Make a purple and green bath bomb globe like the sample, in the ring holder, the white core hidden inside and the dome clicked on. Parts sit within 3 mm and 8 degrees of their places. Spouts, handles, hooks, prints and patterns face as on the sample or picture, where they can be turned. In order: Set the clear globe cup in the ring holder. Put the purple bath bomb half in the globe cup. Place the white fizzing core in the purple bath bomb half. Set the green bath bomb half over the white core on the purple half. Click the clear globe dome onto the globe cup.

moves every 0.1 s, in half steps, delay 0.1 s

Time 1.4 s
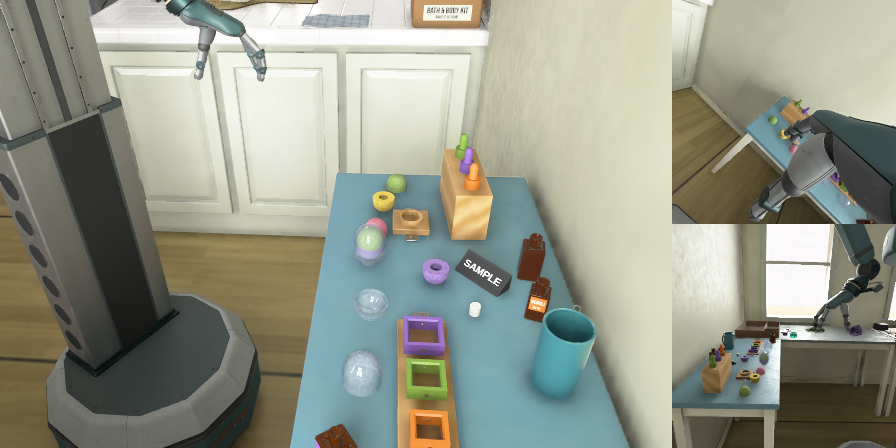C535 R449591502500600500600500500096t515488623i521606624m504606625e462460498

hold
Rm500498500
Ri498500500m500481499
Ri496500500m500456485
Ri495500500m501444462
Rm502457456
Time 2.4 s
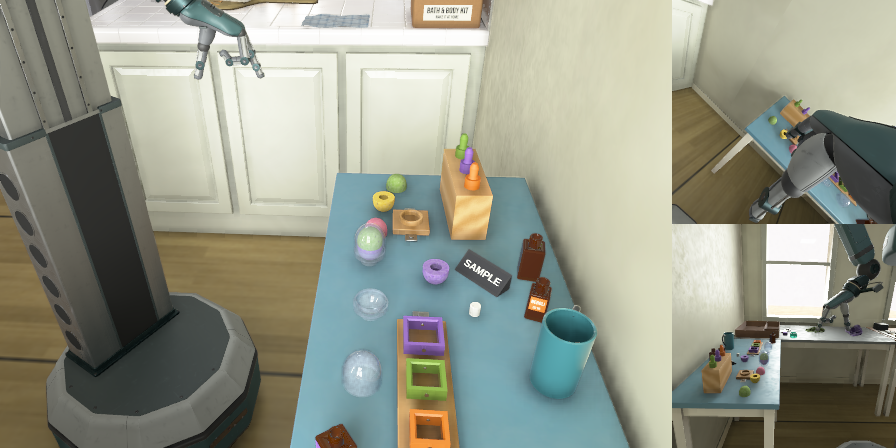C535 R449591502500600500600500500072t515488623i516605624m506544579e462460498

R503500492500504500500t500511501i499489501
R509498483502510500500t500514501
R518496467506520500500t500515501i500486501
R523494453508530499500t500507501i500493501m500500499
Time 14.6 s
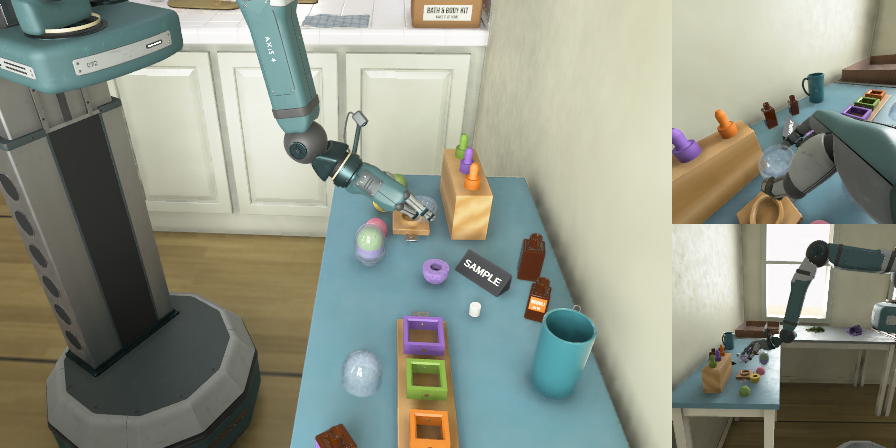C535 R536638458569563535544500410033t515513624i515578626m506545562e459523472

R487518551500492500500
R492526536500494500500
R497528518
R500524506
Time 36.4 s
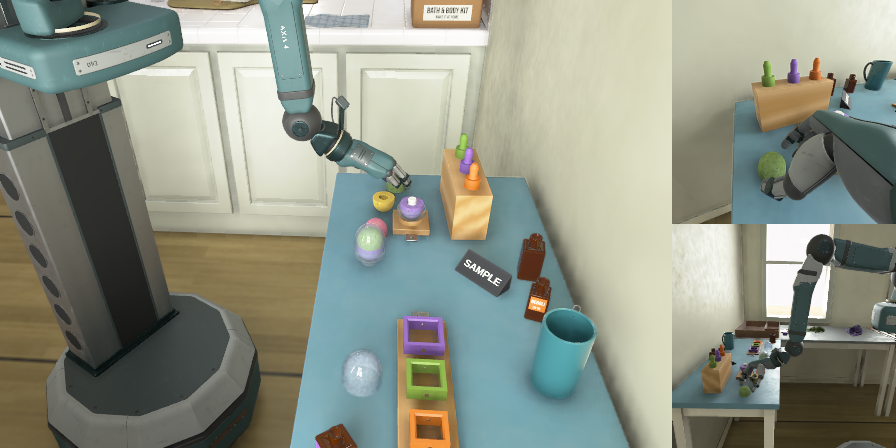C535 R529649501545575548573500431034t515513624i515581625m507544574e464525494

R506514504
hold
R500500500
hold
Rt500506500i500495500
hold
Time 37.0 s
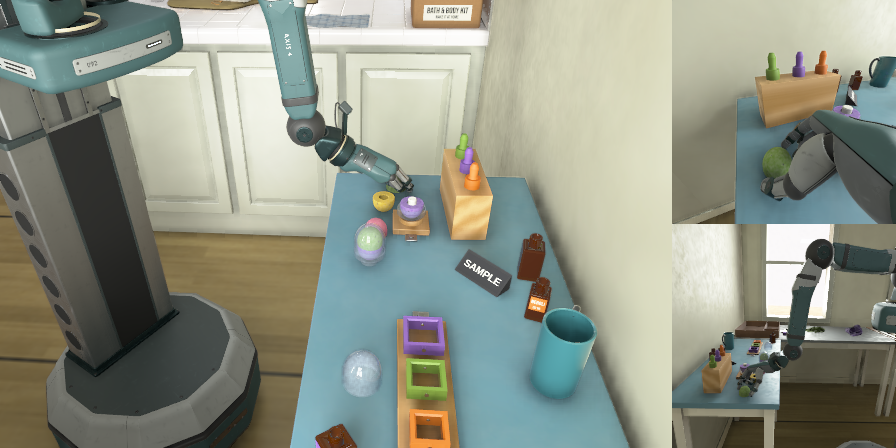C535 R530652502545575548573500432034t515513624i515581625m507544574e464528495

Ri500495500
Rt500504500i500495500
Rt500503500i500495500
Rt500503500i500495500
Rt500502500i500497500
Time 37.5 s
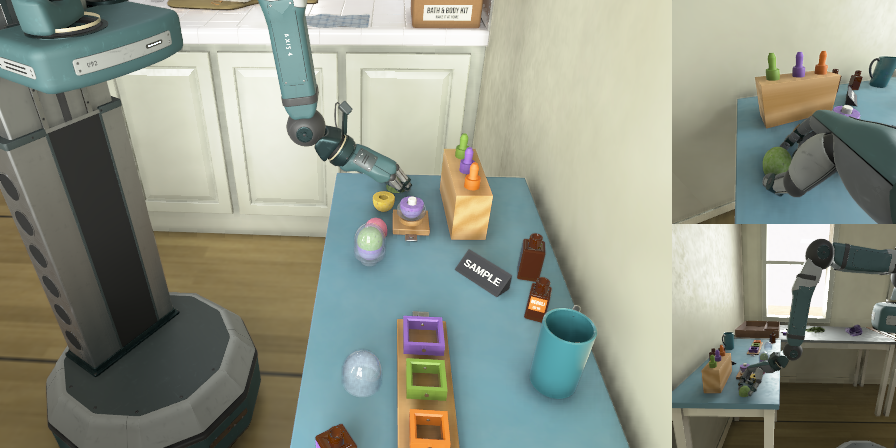C535 R530652502545575548573500432025t515519624i515574626m507544574e464528495

Rt500506499i500494499m500500498
Rt500510498i501490498m500500497
Rm500500497
Rt500511498i501489498m500500497
Rm500500497
Rm500500497
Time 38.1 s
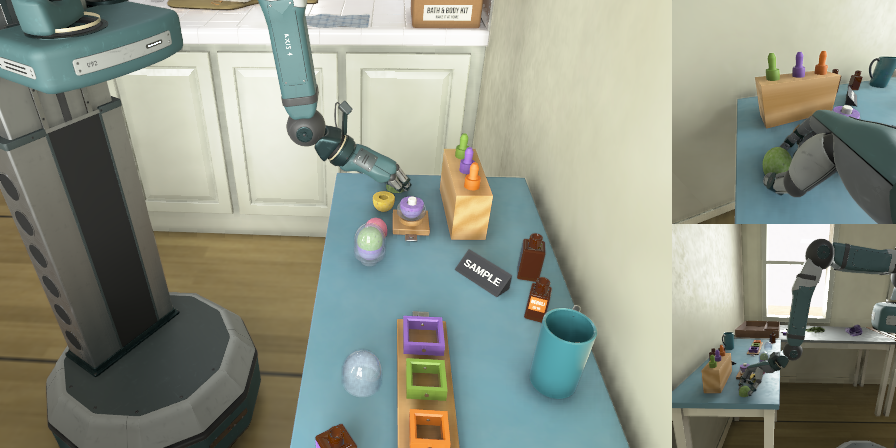C535 R530652502545575548573500432023t515520624i515573625m507544571e464528495

Rm500500497
hold
R500496500m500500497
R500480496
R501458490m500500497
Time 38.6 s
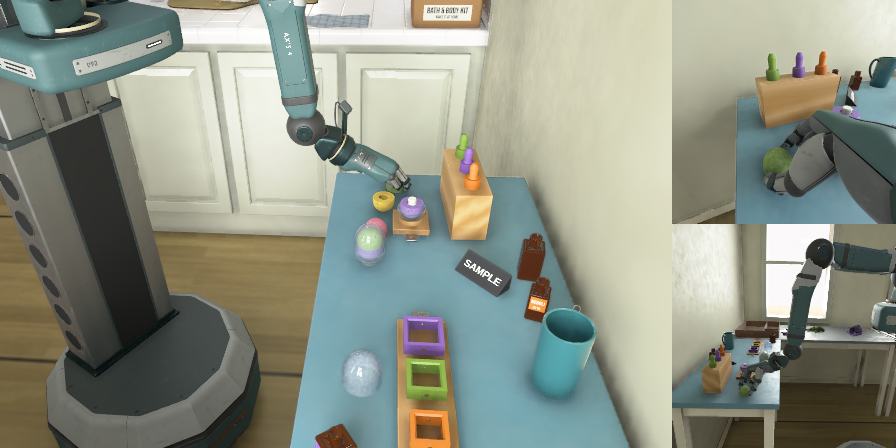C535 R530651502545575548573500432023t515520624i515572625m507544566e464528495

R502436472500506500500
R505424450500510500500
R506424430500514500500
R509432416500516500500
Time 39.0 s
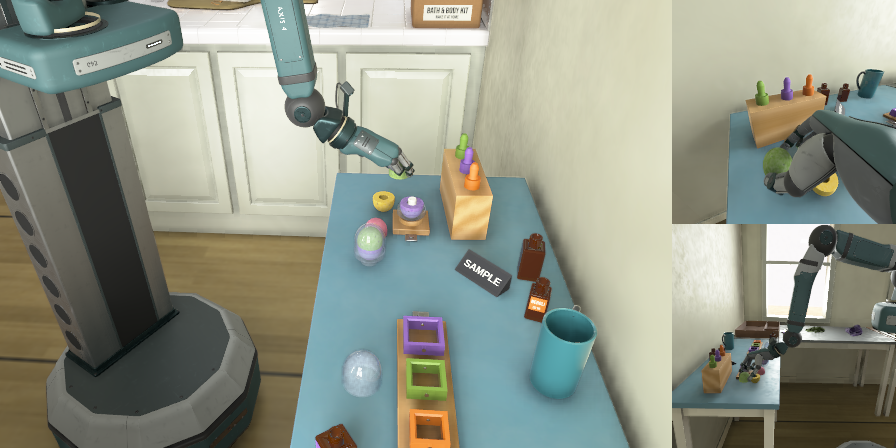C535 R530638495547575546570500428023t515520624i515572625m507544563e462517492

R510446408500518500500
R508464404500518500500
R508492412500516500500
R507516428500512500500
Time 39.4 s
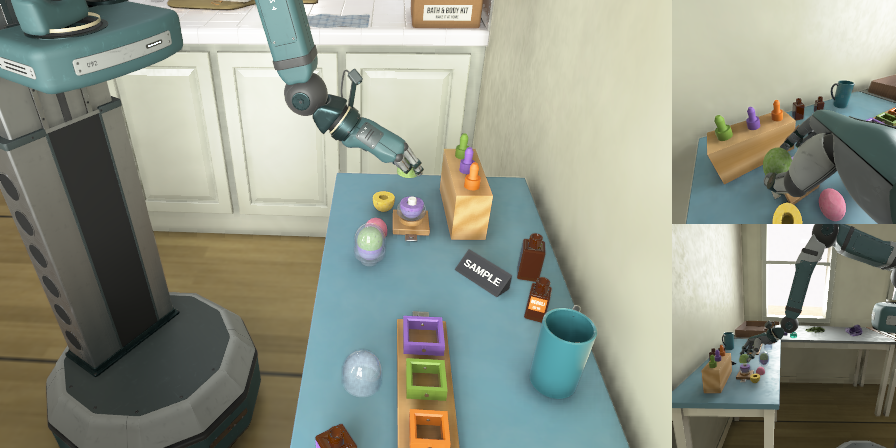C535 R532628476552575540560500420023t515520624i515572625m507544563e457508483

R505530454500508500500
R502528474
R499516488
R498506496
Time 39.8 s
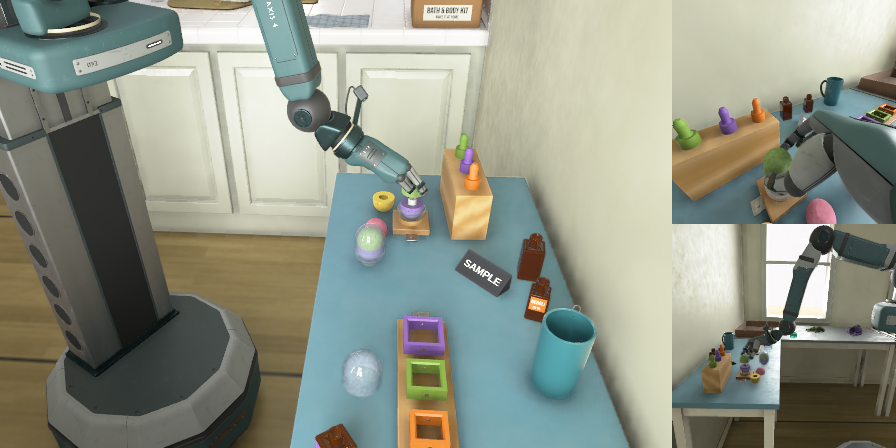C535 R533633468554575537556501417023t515520624i515572625m507544563e458512478

R500500498500500500500
hold
R500500500
R500510500
R500520500
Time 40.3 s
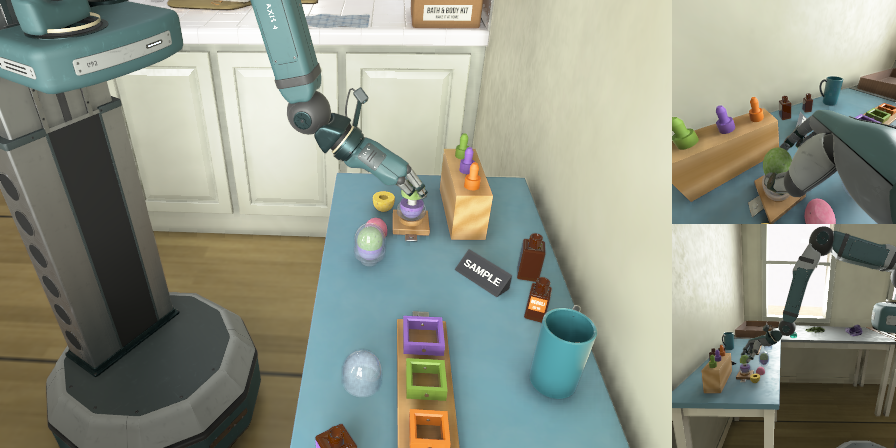C535 R533634467554575537556501417023t515520624i515572625m507544563e458513478

R500524500
R498520500
R498510500
Rt502511499m500501499
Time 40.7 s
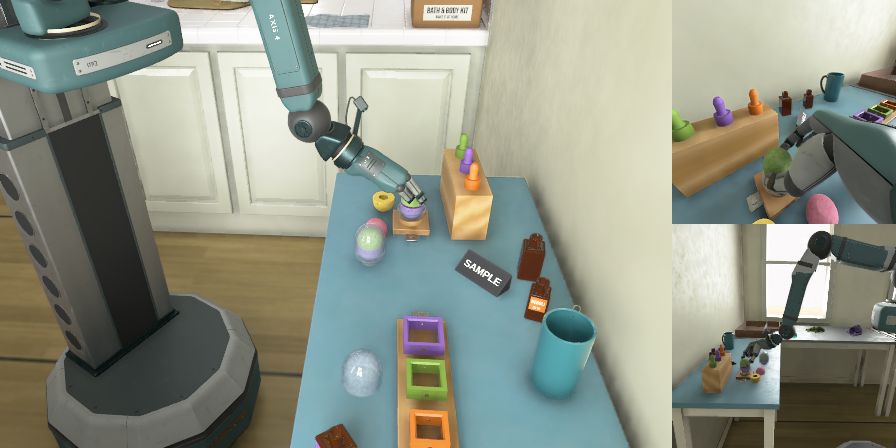C535 R533638467554575537556501417023t515520624i515572625m507544563e459517477

hold
hold
R500500500t501508499i501492499
Rt500503500i500497500
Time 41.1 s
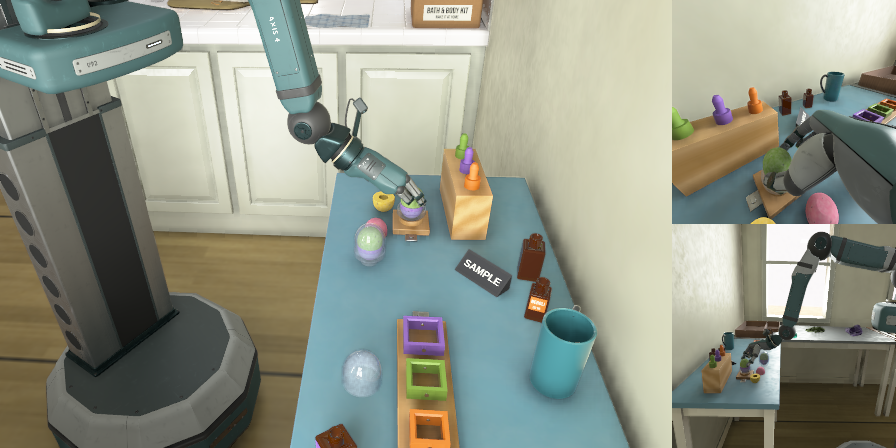C535 R533639467554575537556501417024t515520625i515572625m507545562e459517477

Rt500499500i500501500
Rt500497500i500503500
Rt500495500i500505500
Rt500493500i500507500m500499505
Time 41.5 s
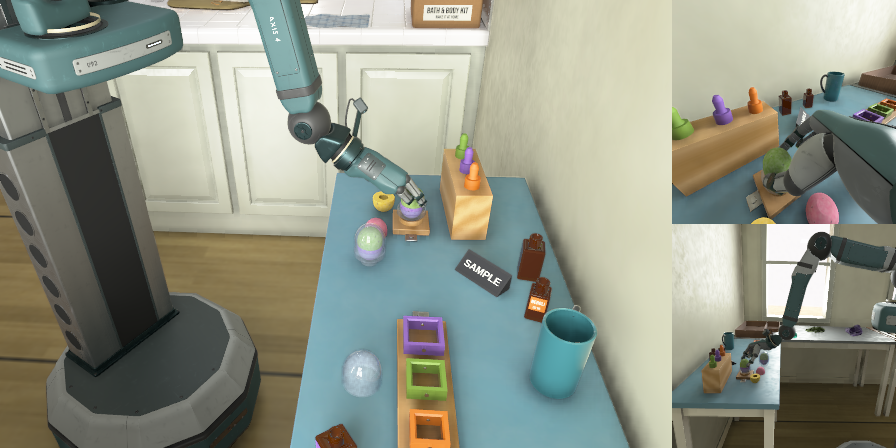C535 R533639467554575537556501417026t515518625i515575626m507545562e459517477

Rt500495500i500505500m500499506
Rt500498500m500500507
Rm500500506
Rm500500505
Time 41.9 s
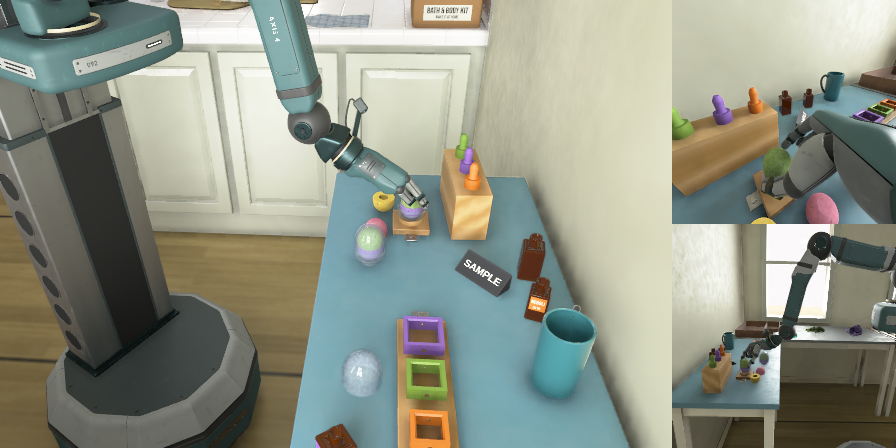C535 R533639467554575537556501417035t515513625i515581626m507544568e459517477

Rm500499504
hold
hold
R500480498t500494500i500506500
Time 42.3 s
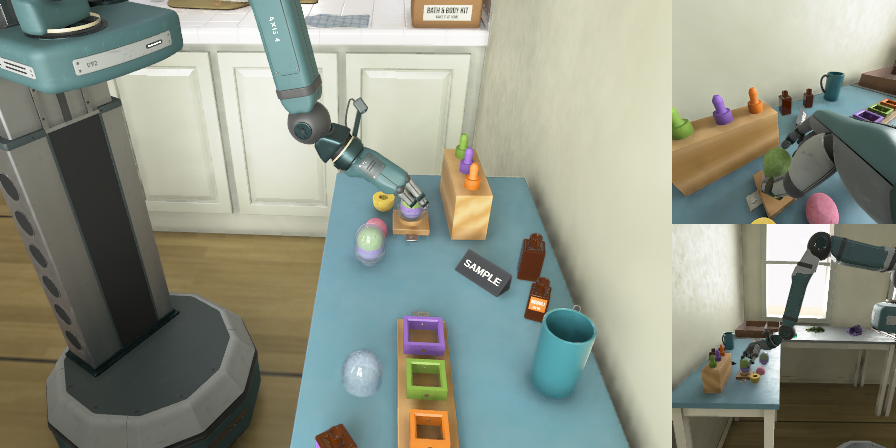C535 R533639467554575537556501417034t515513625i515581626m507543574e459517477

R497458492500502500500
R486442467500506500500
R474442442500512498500
R465454418502518496500
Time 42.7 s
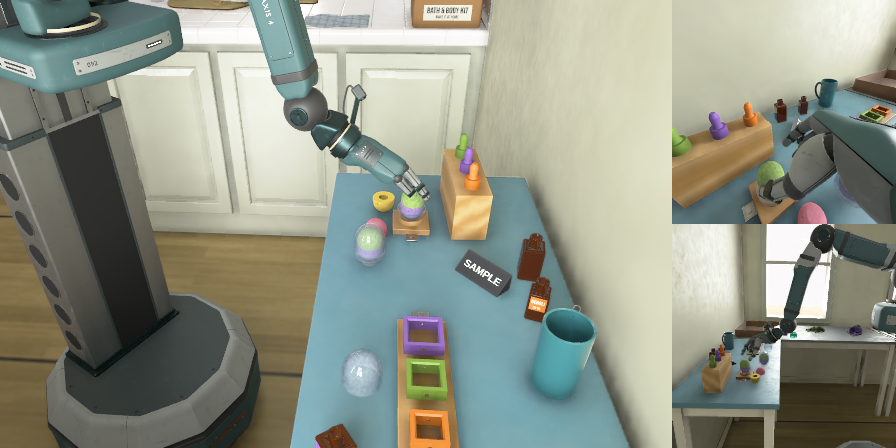C535 R531630463555575535553500416042t515508625i515586626m507543574e457511476

R460472405502522496500
R456484399502524496500
R454490397502524494500
R453494395502524494500
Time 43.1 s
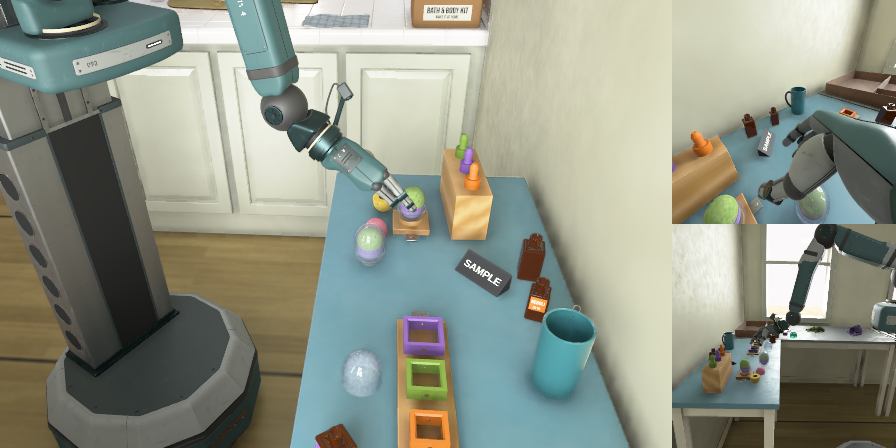C535 R523624443563573527540501408043t515507625i515586626m507543574e451505468

R453498393502526494500
R453500393502526494500
R453500395501524492500
R453504395501524492500
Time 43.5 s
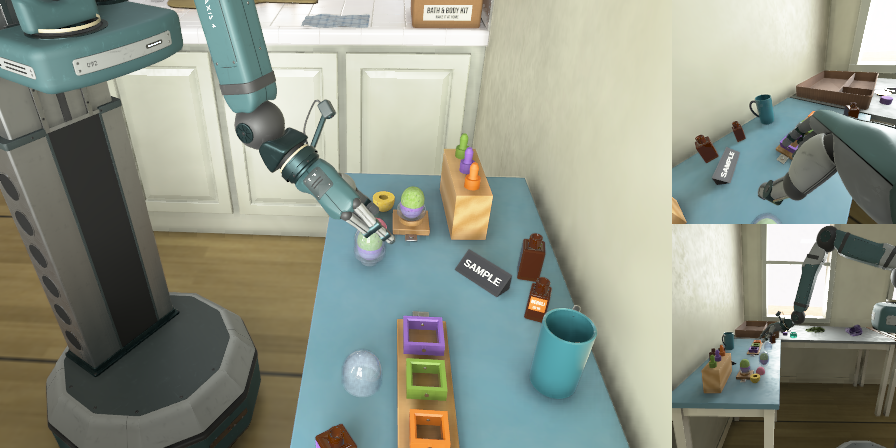C535 R514623421570569517522501403043t515507625i515586626m507543574e445505457

R453508395501524492500
R455512393501524492500
R453518395500522494500
R454528399498522494500
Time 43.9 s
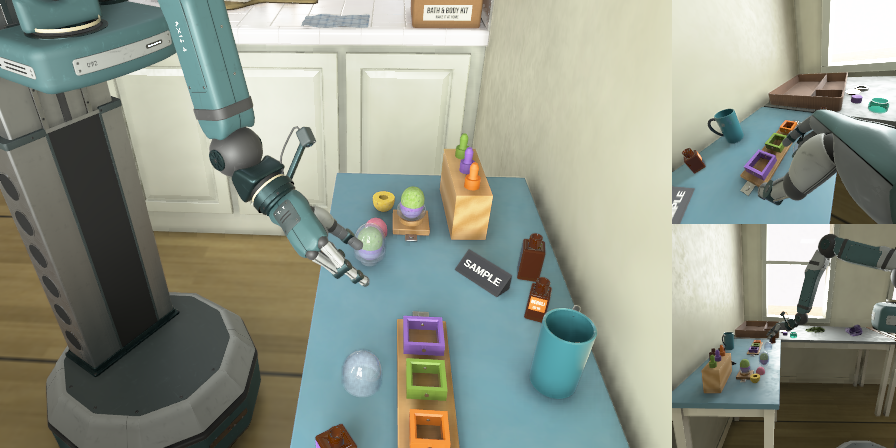C535 R505625400576565505506501400043t515507625i515586626m507543574e440509447

R456536403498520494500
R461540413498516496500
R467538428500514498500
R475532452500510498500
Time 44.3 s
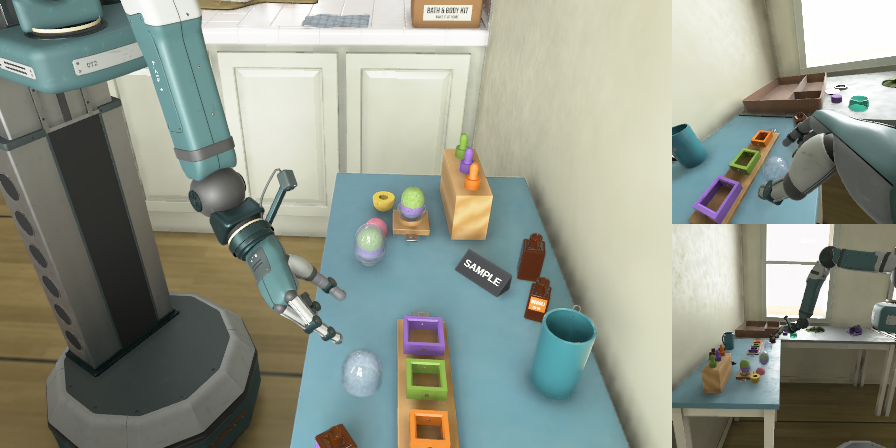C535 R497632381578563494493500400043t515507625i515586626m507543574e435519437

R484526473
R493516488
hold
hold
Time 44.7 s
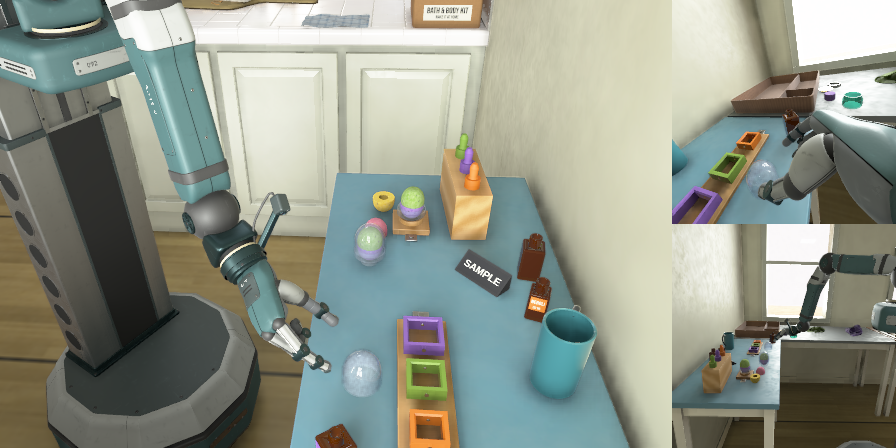C535 R495637375578562492489500401043t515507625i515586626m507543574e434525434

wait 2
Rt500498500i501503500m499500505
Rt500492500i503509500m499503521
Rt500486499i505512500m498525542
Rt500484498i505512499m498549544
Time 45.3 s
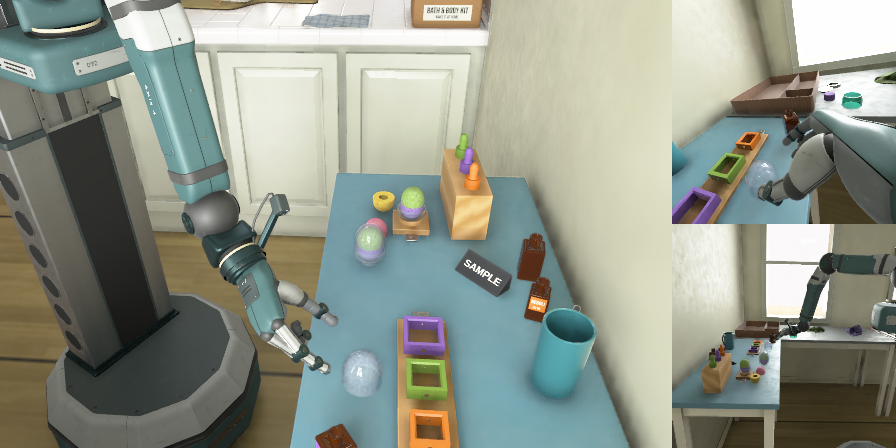C535 R495637375578562492489500401047t515505625i516590626m506543581e434525434

Rt500488498i504511498m499558529
Rt500493499m500536511
Rm500520501
Rm500508500
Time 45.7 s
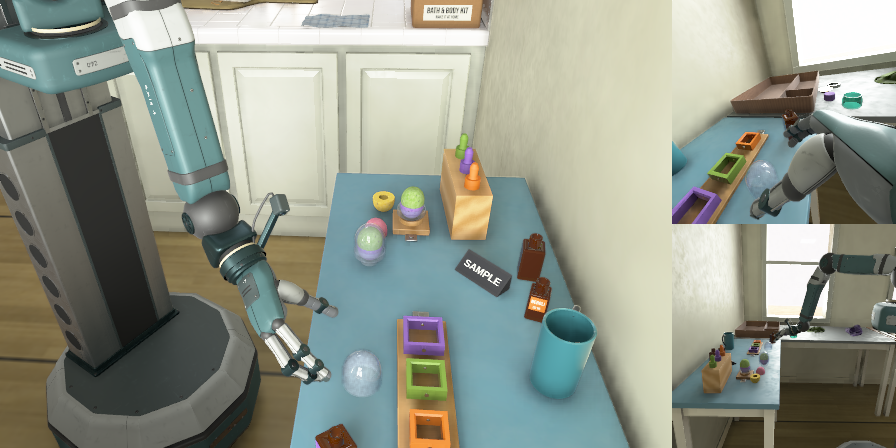C535 R495637375578562492489500401096t515489623i521604624m504598626e434525434

hold
Rt500502501i500497501m500499500
R508506499t500512501i500483501m500489499
R518518499
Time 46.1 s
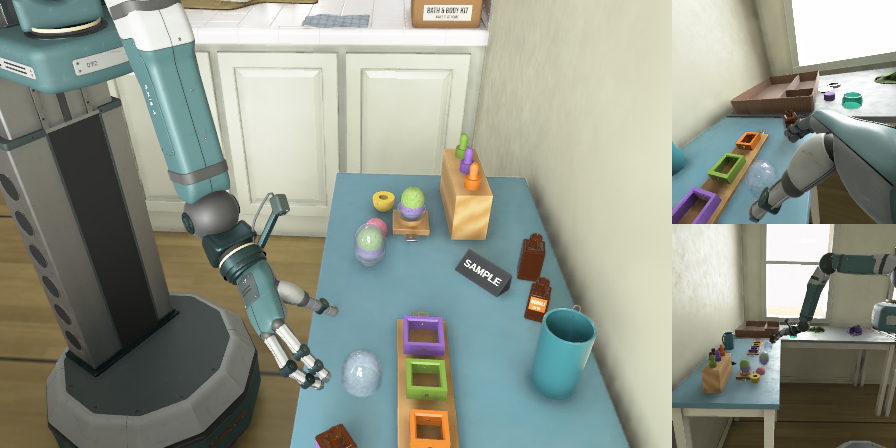C535 R495637375578562492489500401096t515488623i521605624m504605626e434525434

R530530498500496500500t500512501m500489500
R540540497500496500500t500508500
R540542497500496500500t500504499m500495500
R532538496500496500500t500503498m500496500
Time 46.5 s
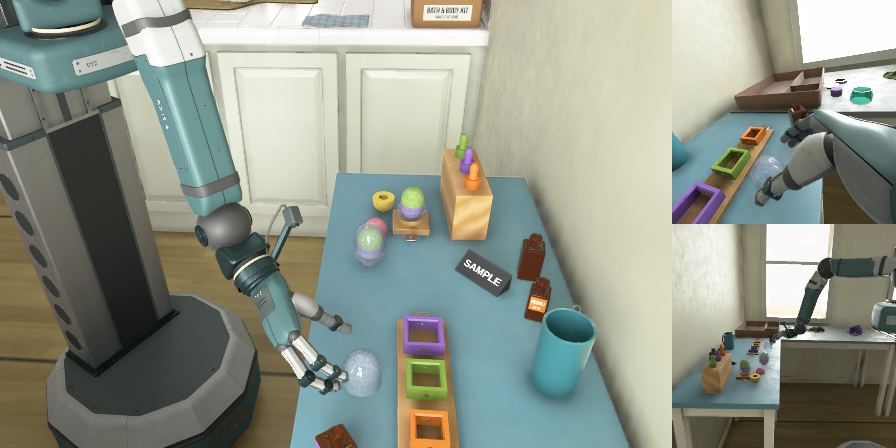C535 R501643375578562494491500400073t515503626i521589625m504592625e436532434

R520530497t500498500i500497501m500496500
R510522499t500498500i500499500m500499500
R504514500t500501500m500499500
Ri500501500
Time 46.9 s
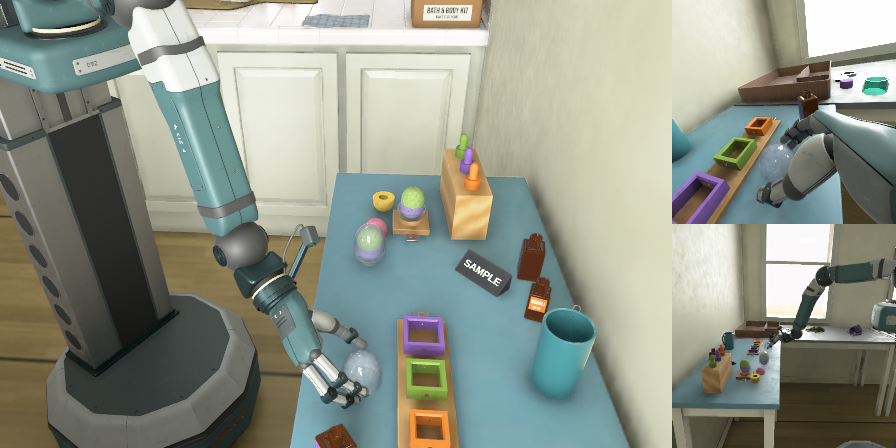C535 R506649374578562495493500400070t515503625i521587625m504588625e438541435

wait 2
Rt500502500i500497500m500498500
Rt500504500i500495500m500495500
Rt500504500i500495500m500495500
Rt500504500i500495500m500495500
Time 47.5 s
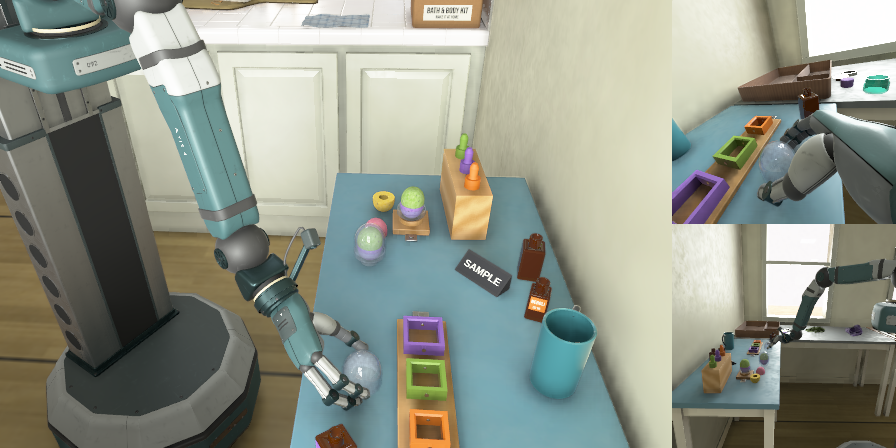C535 R506650374578562495493500400064t515506625i521586625m504586625e438541435

Rt500504500i500495500m500495500
Rt500504500i500495500m500495500
Rt500504500i500495500m500495500
Rt500504500i500495500m500495500
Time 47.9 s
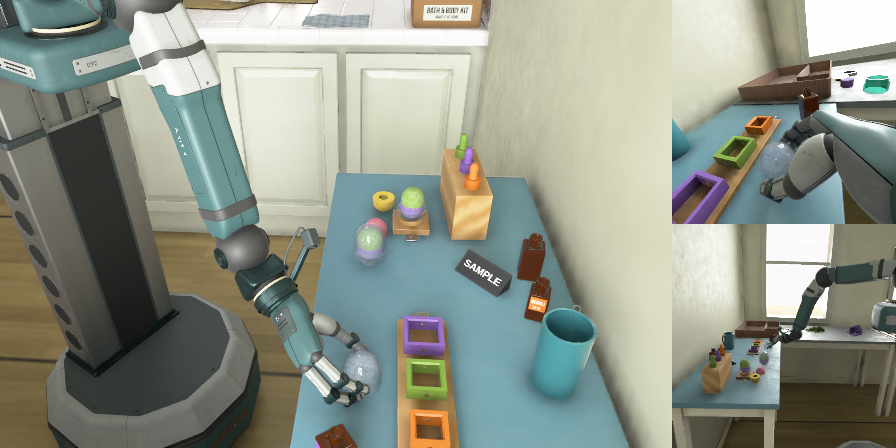C535 R506650374578562495493500400055t515511625i521580625m504581625e438541435

Rt500499500i500495500m500499500
Rt500505500i500498500m500499500
Rt500513499i500494499m500497499
Rt501522497i499490498m500494498
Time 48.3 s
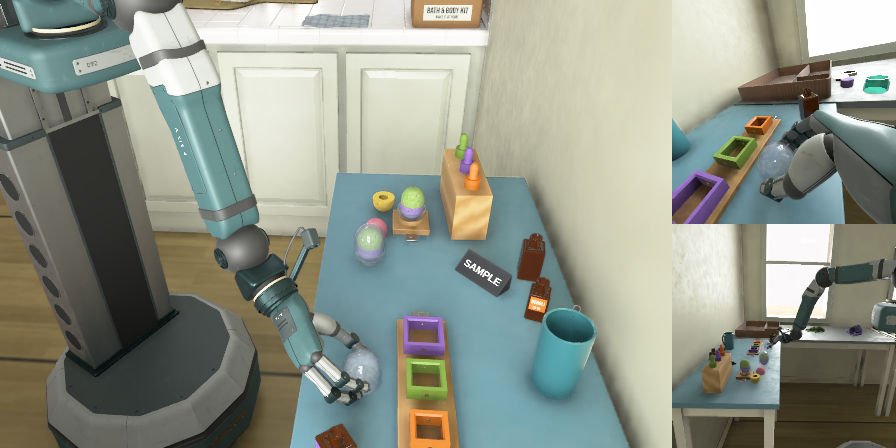C535 R506650374578562495493500400050t515511625i521576626m504578626e438541435

Ri499489498m500493498
Rt501521496i499486497m500491498
hold
hold
R500478500i500487498
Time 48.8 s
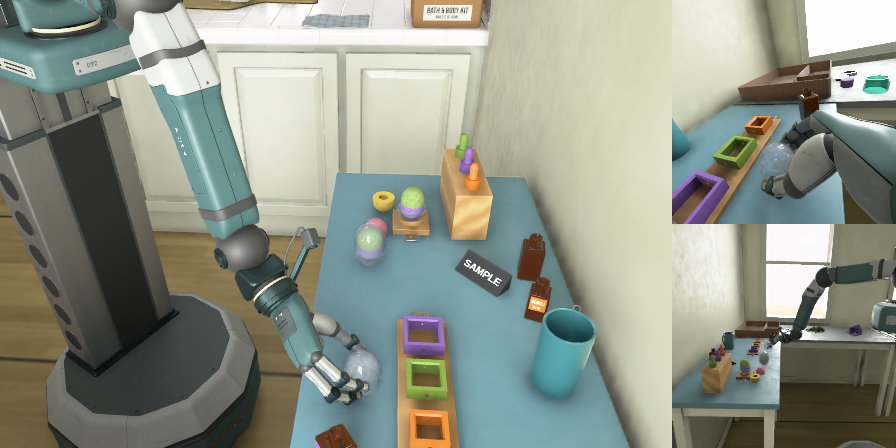C535 R506650374578562495493500400047t515514624i521575625m504576625e438541435

R502456504
R508434525500496500500
R515428549500492500500
R523432572500488500500
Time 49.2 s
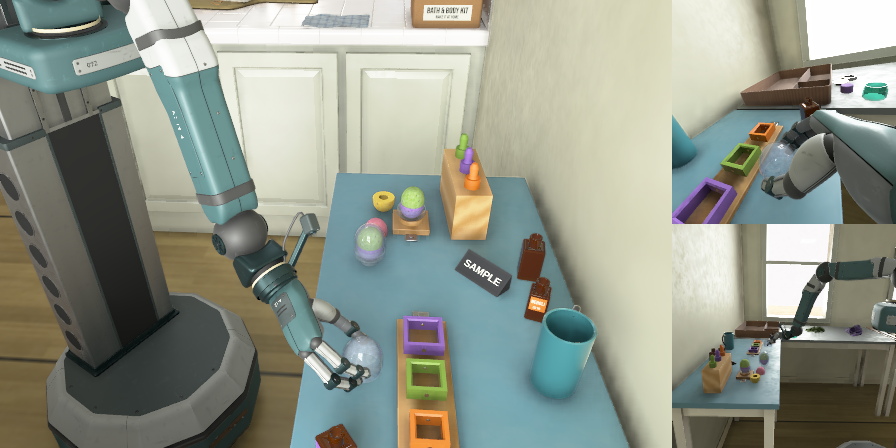C535 R506644375579562495494500400046t515514624i521575625m504576625e438533436

R528446590500486500500
R532458600500484500500
R533466604500482500500
R533470606500482500500
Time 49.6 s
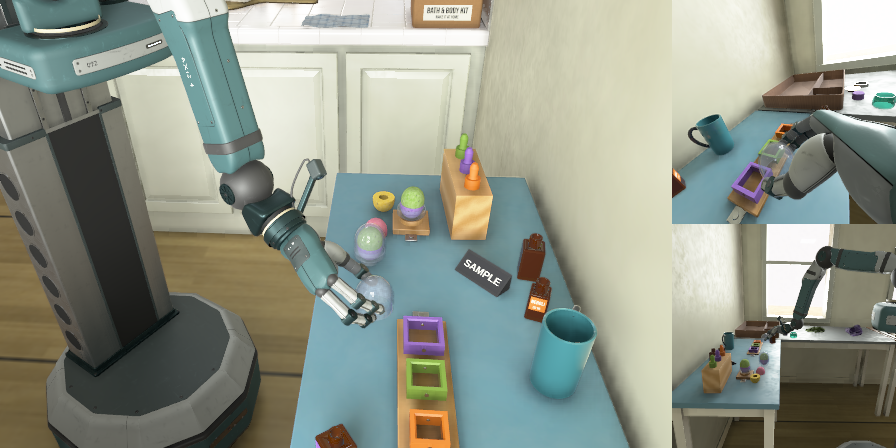C535 R511630393579562503504500400046t515514624i521575625m504576625e441519443

R533474608500482500500
R535478608502482500500
R535480608502480500500
R535482608500480500500
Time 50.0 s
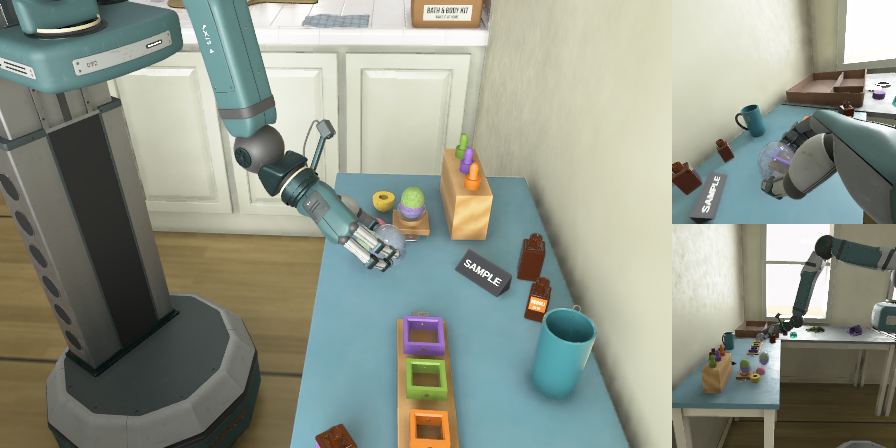C535 R518624415577562513517500401046t515514624i521575625m504576625e446511453

R535484610500480500500
R535488610500480500500
R533490608500480500500
R533498608500480500500
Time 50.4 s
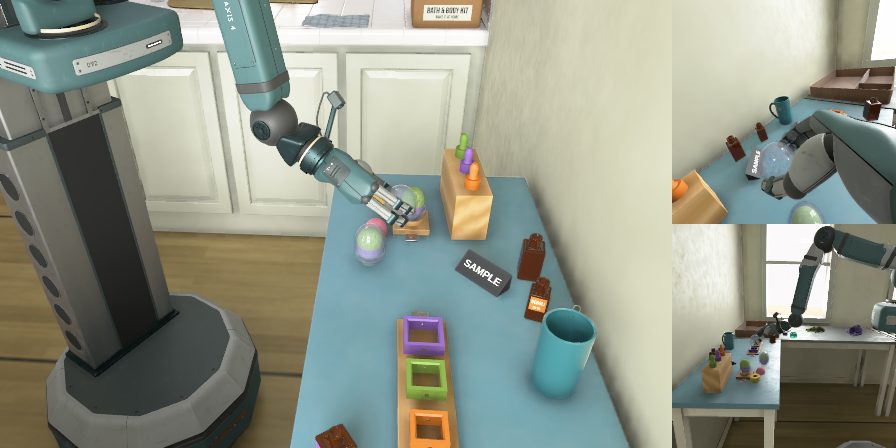C535 R524621438575562524531500405047t515514624i521575625m504576625e450507464

R533508606500480500500
R530516596500482500500
R525520580500484500500
R515522555502490500500
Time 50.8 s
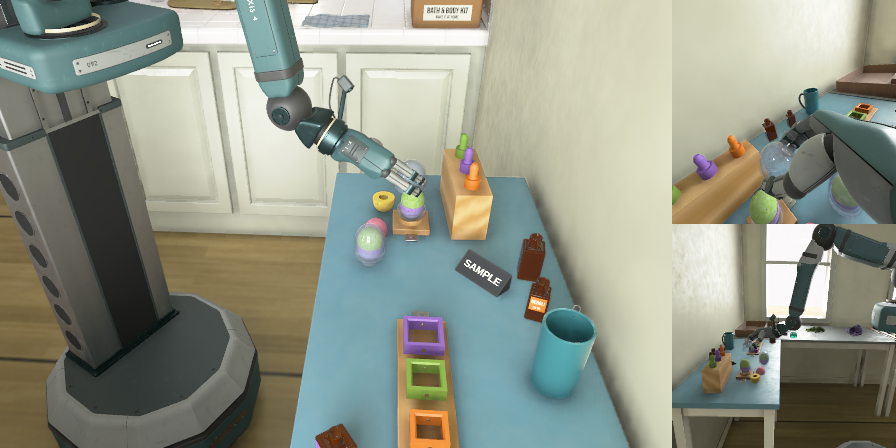C535 R531622459570562534544500410046t515514624i521575625m504576625e455508474

R508522531502494500500
R503514514
hold
R500500500
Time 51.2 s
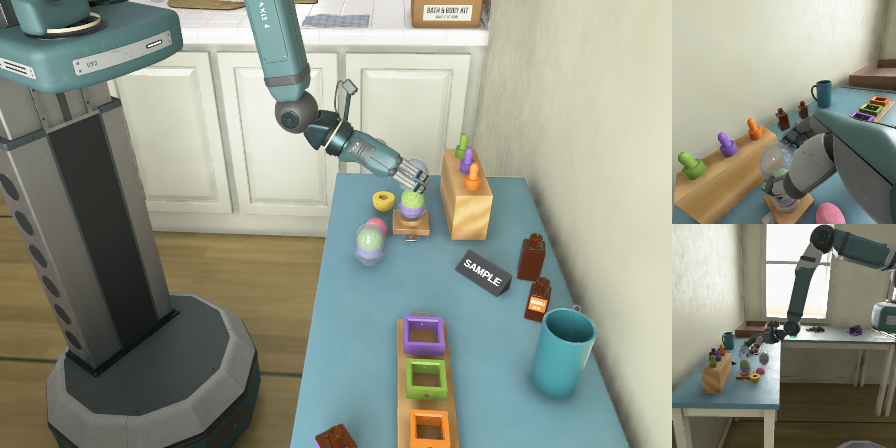C535 R533627467568562538548501412046t515514624i521575625m504576625e457512478

hold
hold
R500500500
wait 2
R500518500
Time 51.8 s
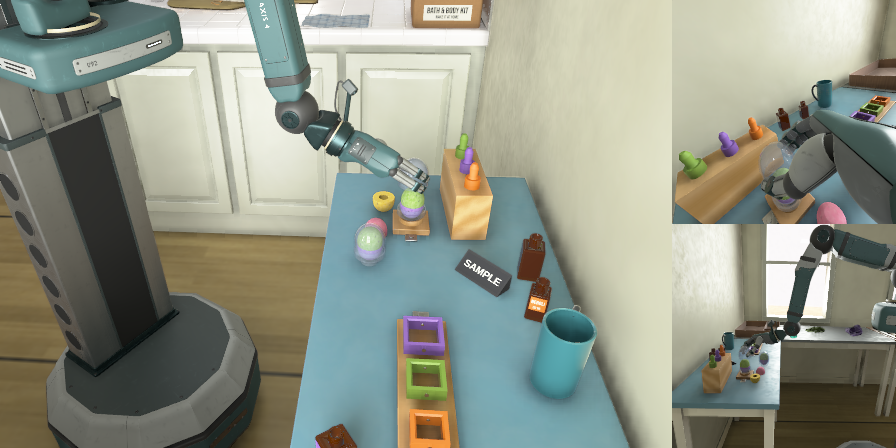C535 R533627467568562538548501412046t515514624i521575625m504576625e457512478

R500538500
R500548500
R500544500
R500534500
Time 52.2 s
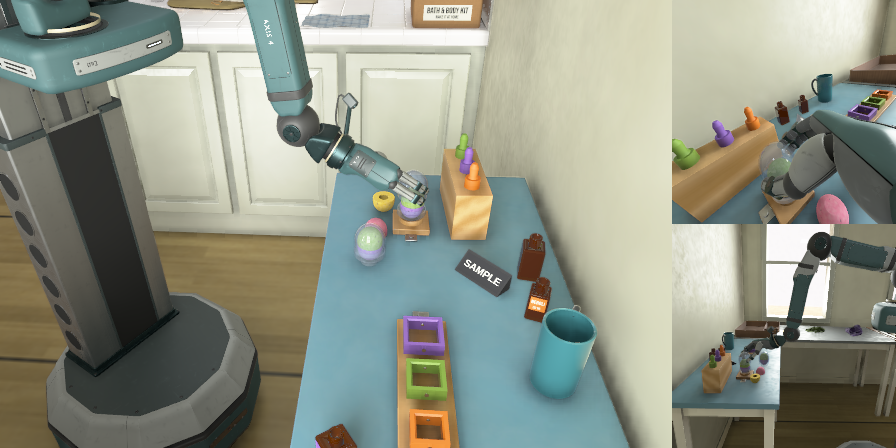C535 R533634467568562538548501413047t515514624i521575625m504576625e459518477

R500522498
R498516498
R498512498
hold
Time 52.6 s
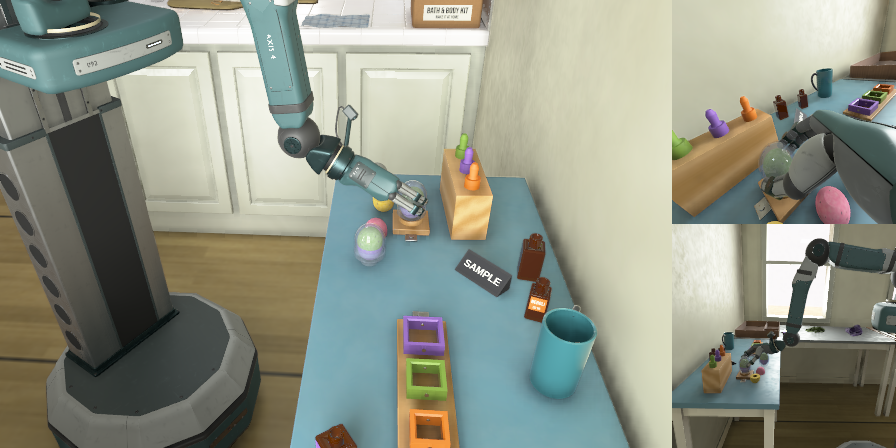C535 R533639467568562538548501412047t515514624i521575625m504576625e460523477

R500502500
R500500500
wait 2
R500504500
R500510500
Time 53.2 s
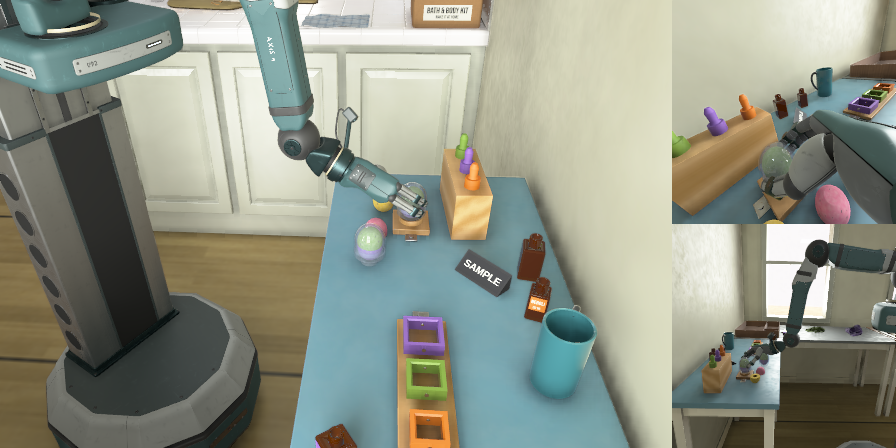C535 R533640467568562538548501412047t515514624i521575625m504576625e461524477

R500514500
R498518500500500500500
R498522500
R500526500t497522496m501493499
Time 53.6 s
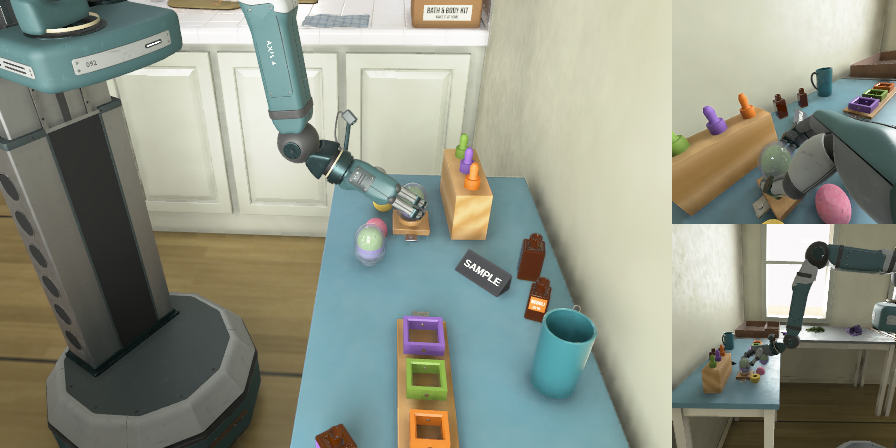C535 R533641467569561538548500412047t518513624i522575625m504576625e461525477

hold
Rt498522497m500493499
hold
hold
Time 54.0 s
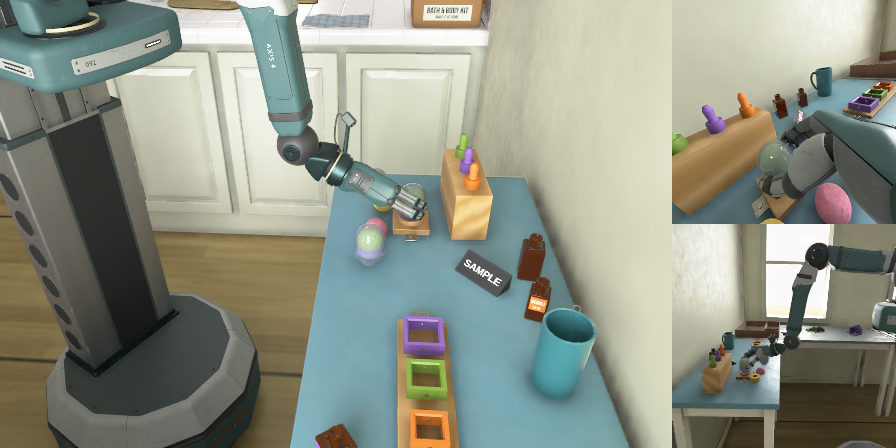C535 R533641467570561538548499412048t519513624i523575625m505576625e461527476

R500512502
R500504502
R500498502
R500492502
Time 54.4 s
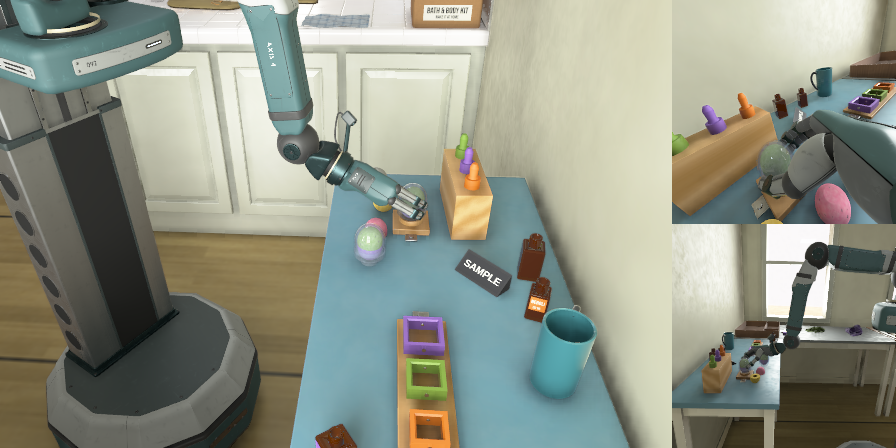C535 R533641467569561538548500412047t519513624i522575625m505576625e461526477

hold
R500496500
Rt502522497m500492498
hold
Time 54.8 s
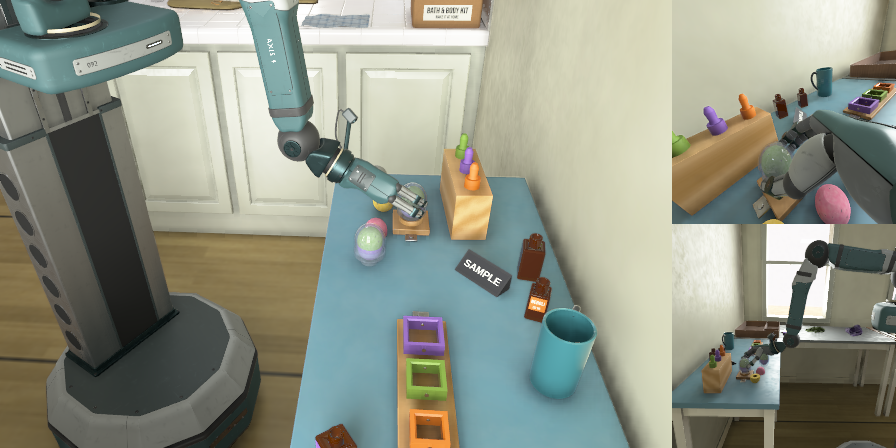C535 R533640467569562538548500412048t516513624i522575625m504576625e461524477

R500498500
Rt503522496
hold
hold
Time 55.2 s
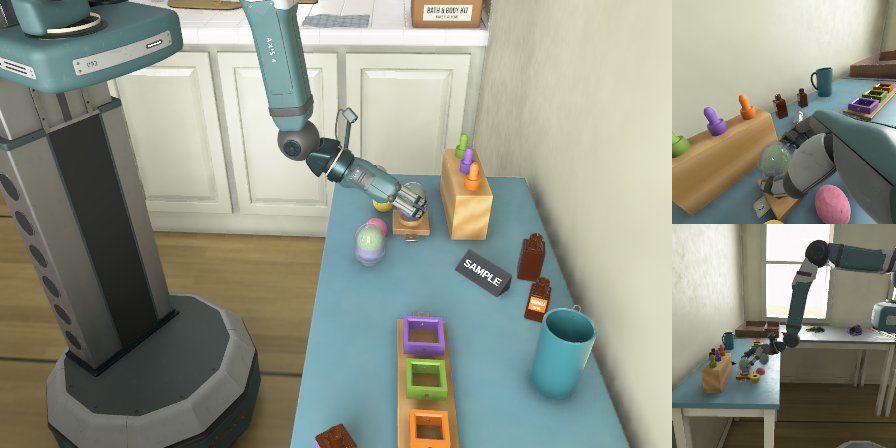C535 R533640467569562538548501412047t517513625i522575625m504576625e461524477

hold
R500502500
R500504500
R500504500
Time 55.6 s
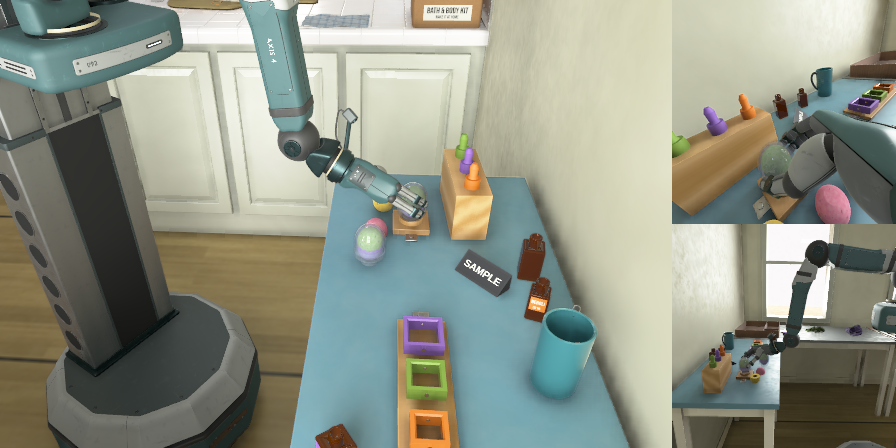C535 R533640467569562538548501412047t517514625i522576626m504576625e461524477

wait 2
Rt501511499i499493499m500496499
Rt499500500i500499500m500499500
Rt500498500i500502500m500502500
Rt500496500i500504500m500504500
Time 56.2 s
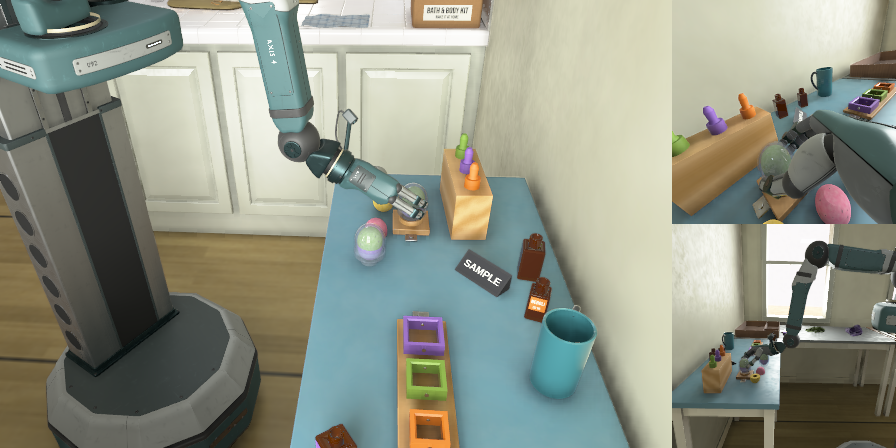C535 R533640467569562538548500412049t518512625i522576626m504576625e461525477

Rt500491500i500512500m500512500
Rt498491500i500511500
Rt498497500i500507500m500507500
hold
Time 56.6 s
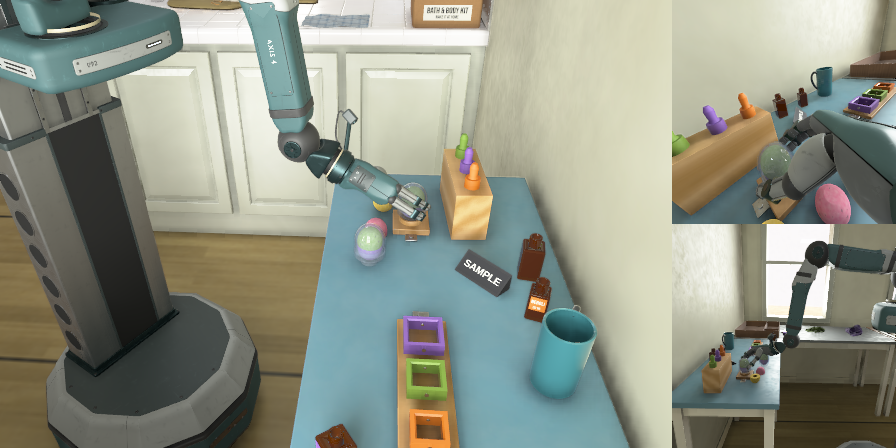C535 R533640467569562538548500412067t517504625i522586626m504586626e461525477

R498488500
R498468500i499500500
R487444491500502500500t499501500
R463428480500506500500
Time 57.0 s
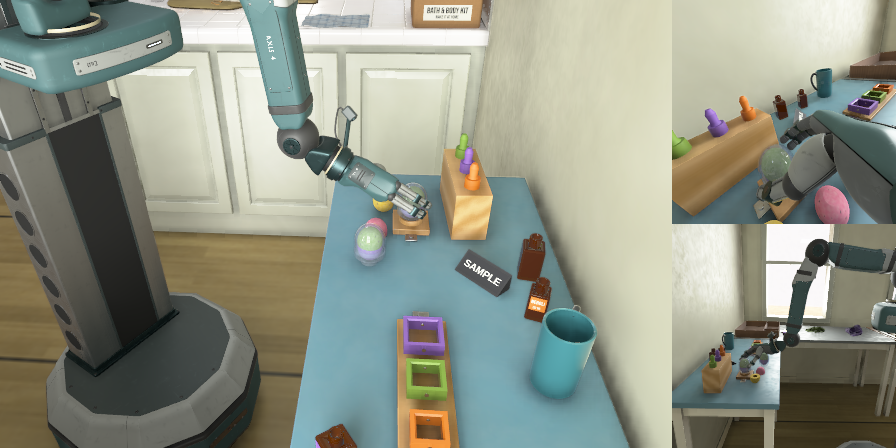C535 R533638467569562538548500412068t516505625i522588626m504588626e460522477

R448428473500508500500
R442440470500508500500
R448458473500508500500
R461472479500506500500
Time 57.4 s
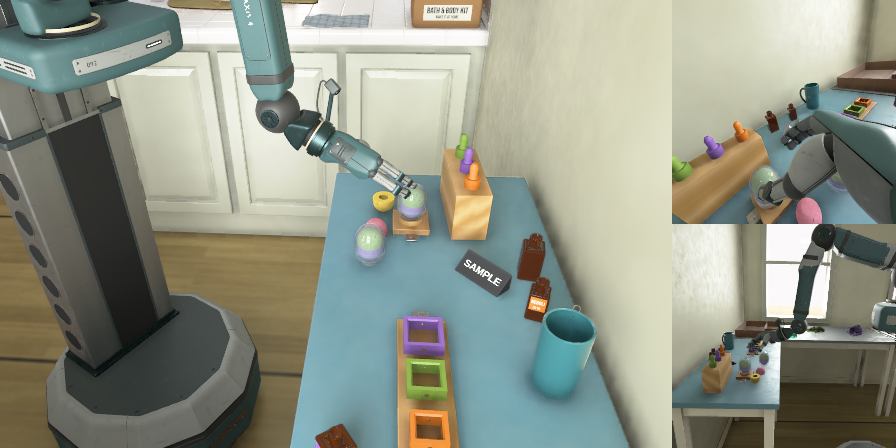C535 R523624462570562535544500410067t515506625i521588626m504588626e454507474

R477486488500504500500
hold
hold
R500500498
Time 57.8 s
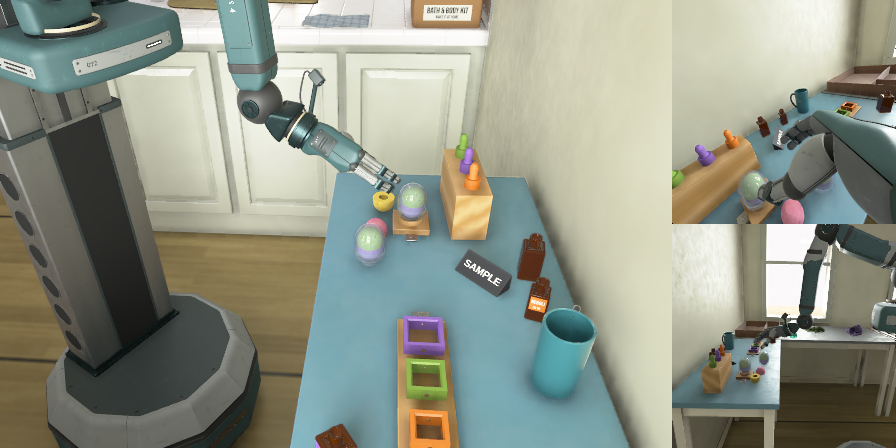C535 R518620459572562532541500409067t515506625i521588626m504588626e452503472

hold
hold
hold
hold
